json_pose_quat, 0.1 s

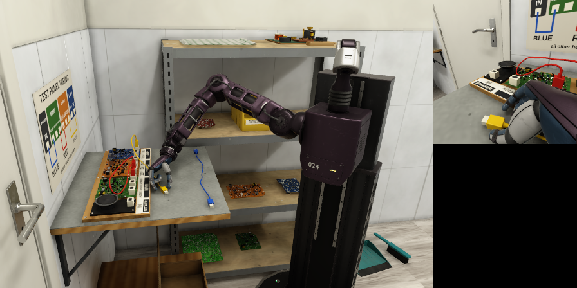R 388 -456 877, 36 59 -73, 89 -45 7, 21, tips 12 16 105, 13 62 106, 5 36 62, -8 34 56, -18 33 50. Base. Camera 1093 264 1434, -76 -53 -37, -58 81 2
{"arm": {"position": [0.388, -0.456, 0.877], "rotation": [0.164, -0.786, -0.495, -0.331], "gripper": 0.021, "thumb": [0.012, 0.016, 0.105], "index": [0.013, 0.062, 0.106], "middle": [0.005, 0.036, 0.062], "ring": [-0.008, 0.034, 0.056], "little": [-0.018, 0.033, 0.050]}, "base": [0.000, 0.000, 0.000]}

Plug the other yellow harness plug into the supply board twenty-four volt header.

{"arm": {"position": [0.388, -0.455, 0.872], "rotation": [0.164, -0.787, -0.495, -0.330], "gripper": 0.020, "index": [0.012, 0.063, 0.105], "ring": [-0.008, 0.034, 0.055]}}
